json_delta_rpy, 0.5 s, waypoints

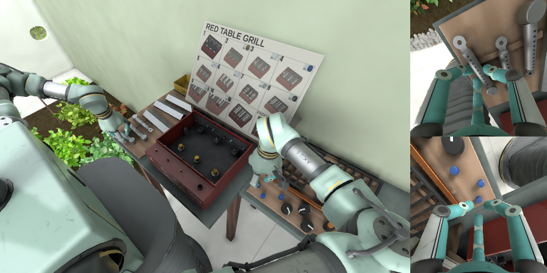R 486 -171 57, 0 -1 -100, -53 85 0, 23, tips 0 -20 146, 17 10 147, -17 9 146. L 304 396 18, 12 2 -99, 99 12 12, 19, tips 0 18 147, 15 -10 145, -13 -10 146. Base. Camera 147 -286 676, 44 47 -77, 67 -74 -7

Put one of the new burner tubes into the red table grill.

{"right": {"position": {"x": 0.0, "y": 0.2, "z": -0.6}, "thumb": {"thumb_x": 0.0, "thumb_y": -0.1, "thumb_z": 0.0}, "index": {"index_x": 0.2, "index_y": 0.0, "index_z": 0.0}, "middle": {"middle_x": -0.1, "middle_y": 0.0, "middle_z": 0.0}}, "left": {"position": {"x": -0.5, "y": -0.9, "z": 6.8}, "rotation": {"roll": -0.3, "pitch": 0.0, "yaw": -0.1}, "grip": 0.03, "thumb": {"thumb_x": 0.0, "thumb_y": -9.3, "thumb_z": -4.1}, "index": {"index_x": -6.4, "index_y": 6.1, "index_z": -2.7}, "middle": {"middle_x": 7.0, "middle_y": 8.0, "middle_z": -4.0}}, "base": {"forward": -0.1, "left": -0.2, "turn_left": 0.0}}
